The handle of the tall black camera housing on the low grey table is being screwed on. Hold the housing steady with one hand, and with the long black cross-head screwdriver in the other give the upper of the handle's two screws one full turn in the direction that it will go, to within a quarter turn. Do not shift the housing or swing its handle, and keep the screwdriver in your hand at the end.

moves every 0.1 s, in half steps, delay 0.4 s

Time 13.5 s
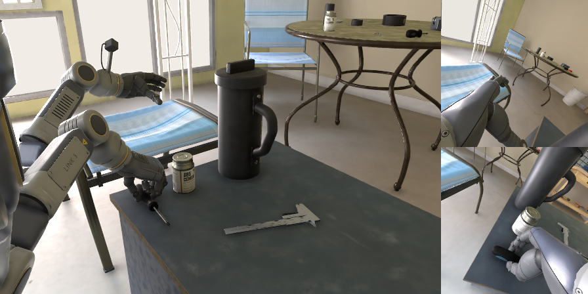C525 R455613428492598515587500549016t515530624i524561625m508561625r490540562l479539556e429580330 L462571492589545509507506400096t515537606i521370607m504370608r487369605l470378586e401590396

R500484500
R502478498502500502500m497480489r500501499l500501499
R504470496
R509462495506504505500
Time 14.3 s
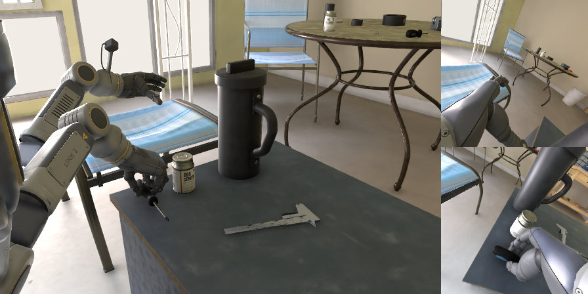C525 R456610428491598516587500549016t514530624i524561625m504561625r490541557l479541552e428579330 L462571492589545509507506400096t515537606i521370607m504370608r487369605l470378586e401590396

R540468484528514517500e502512478 L505498494500500498500
R540470484528514517500 L505498492
R538470484526514519500 L505498491500500498500
R540472484526514519500 L507498491500500498500
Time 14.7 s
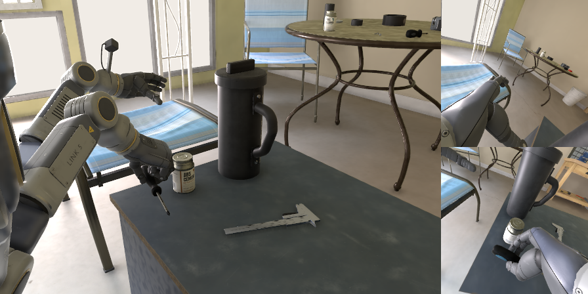C525 R461600426484595528590502543016t515530624i524561625m505560625r490542556l478542551e429581328 L462571492589545509507506400096t515537606i521370607m504370608r487369605l470378586e401590396

R540474486528514517500 L507498491500498496500
R540474486528514517500 L507498489
R538474486526514517500 L508498487500500498500
R538474486526514517500 L510500487498500496500
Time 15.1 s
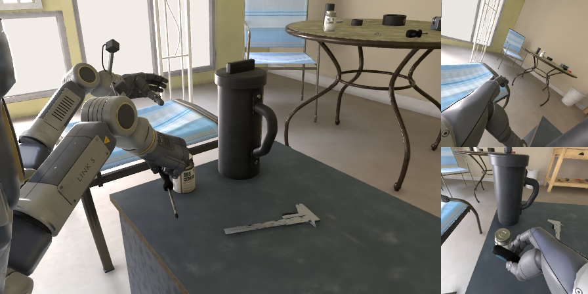C525 R469593424476584549594507534016t515530624i524561625m505560625r490542556l478542551e430583324 L463571491589544509507506400096t515537606i521370607m504370608r487369605l470378586e401590394

R538476488528514519500 L512500487
R538478488528514519500 L512498485500500496500
R538478488528514517500 L514498483501500494500
R537480490528514517500 L514500483501500494500
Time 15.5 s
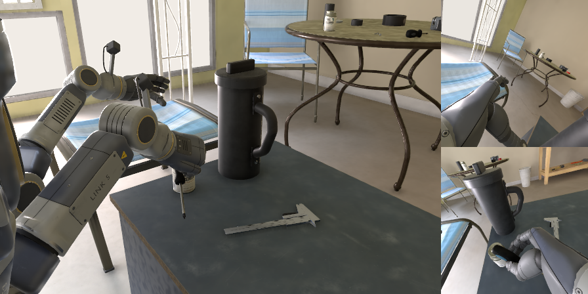C525 R477587422472570566596513527016t515530624i524561625m505560625r490542556l478542551e433587319 L465571489590542510508506400096t515537606i521370607m504370608r487369605l470378586e401591393

R537480490526514517500 L514500483500498496500
R537480490526514517500 L516500482500498496500
R537482490528514519500e501504492 L516500480499500494500
R535482492528514519500 L516500480499500494500
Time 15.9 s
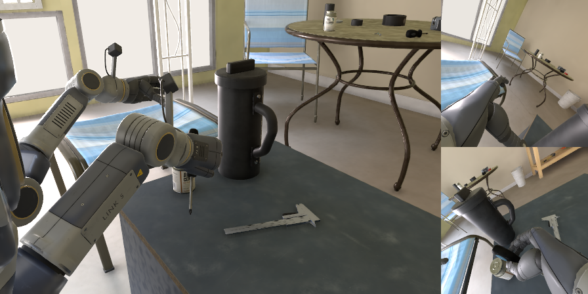C525 R485582420472550582596521520016t515530624i524561625m505560625r490542556l478542551e435589315 L467571486591540510508505400096t515537606i521370607m504370608r487369605l470378586e400592390

R535482492526514517500 L516498480501500494500
R535484492526514517500 L516498480501500494500
R535486494528514517500 L516500480499498494500
R535486496528514519500 L516500480499498494500
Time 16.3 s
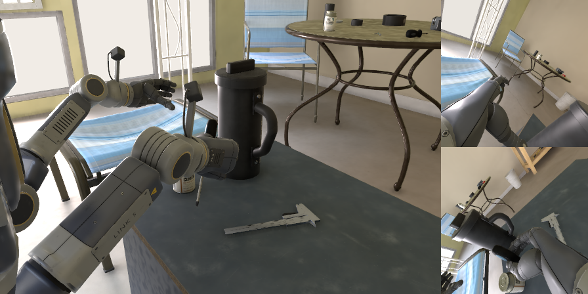C525 R494577419476528593594531515016t515530624i524561625m505560625r490542556l478542551e437590312 L471572483593536510509504401096t515537606i521370607m504370608r487369605l470378586e400593387

R535486494528514519500 L516500480501500494500
R535486496526514517500 L516500480501500494500
R535488496526514517500 L516498480501500494500
R534486498528514519500 L516498480501500494500
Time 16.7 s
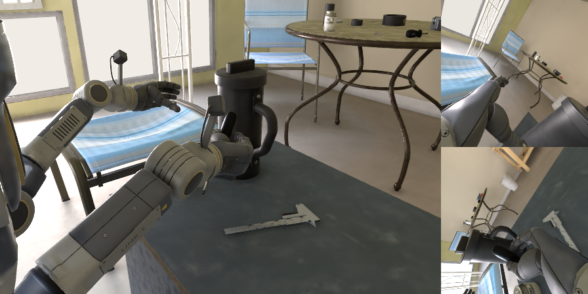C525 R503572418485502599590542513016t515530624i524561625m505560625r490542556l478542551e437591311 L475572478594531511510503401096t515537606i521370607m504370608r487369605l470378586e399594384

R534488498528516519500 L516500480499498494500
R534488498526516517500 L516500482499498494500
R532488498526514517500 L516500482501500494500
R532490500528514517500 L516500482501500494500
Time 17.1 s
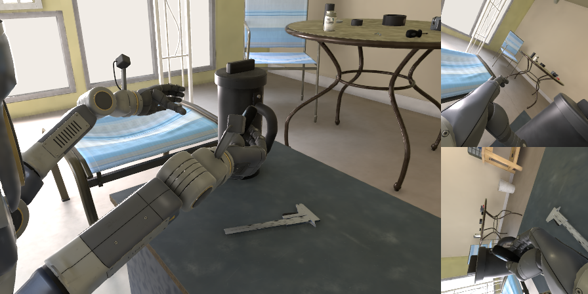C525 R512568417497480598585551513016t515530624i524561625m505560625r490542556l478542551e436590313 L479572474596527511511503401096t515537606i521370607m504370608r487369605l470378586e398594381

R532490502528514519500 L514500483499500494500
R534490502526514519500 L512500485498500496500
R534490502526514517500 L512500485500498496500
R534492502526514517500 L512500485500498496500
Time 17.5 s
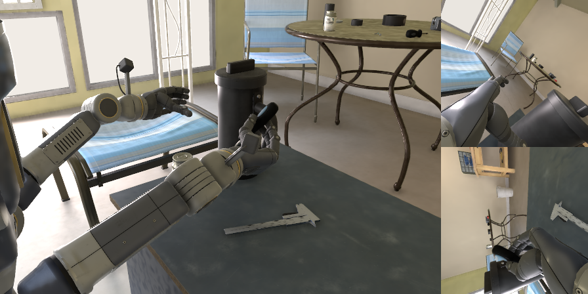C525 R519565417510463592579559515016t515530624i524561625m505560625r490542556l478542551e435589317 L482572470597523512512502401096t515537606i521370607m504370608r487369605l470378586e397595378

R534492502528514517500 L510500487500500496500
R532492504528512517500 L509500489500500496500
R534492504526512519500 L509498489
R534492504526514519500 L507498489500500498500
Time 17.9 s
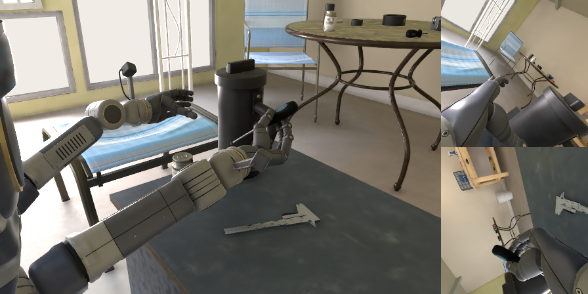C525 R528562417528445579572566521016t515530624i524561625m505560625r490542556l478542551e436586323 L485572467597519512512501401096t515537606i521370607m504370608r487369605l470378586e396595377

R532494506526514519500 L505498491500500496500
R532494506526514517500 L505498492
R534494504526514517500 L505498492
R530494503524512517500 L505498494500500498500
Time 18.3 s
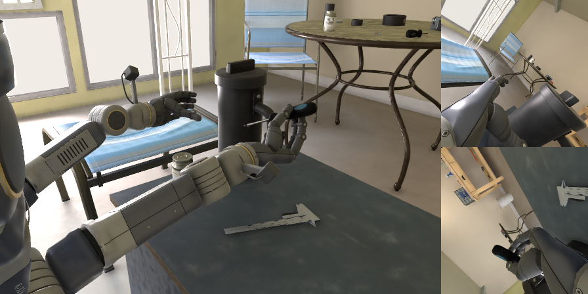C525 R537561417543435563565571528016t515530624i524561625m505560625r490542556l478542551e439584328 L488572464598517513513501401096t515537606i521370607m504370608r487369605l470378586e396595376

R524494505521510512500 L503498494
R518496504515506510500 L502498496
R510498501507504507500 L502498496
R504498498504502502500
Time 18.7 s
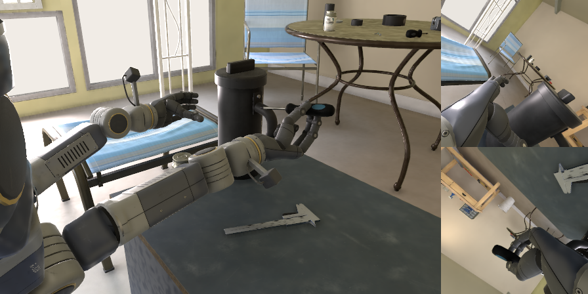C525 R545559418558431543559573536016t515530624i524561625m505560625r490542556l478542551e442581335 L489572463598515513513501401096t515537606i521370607m504370608r487369605l470378586e395595375

hold
hold
hold
hold
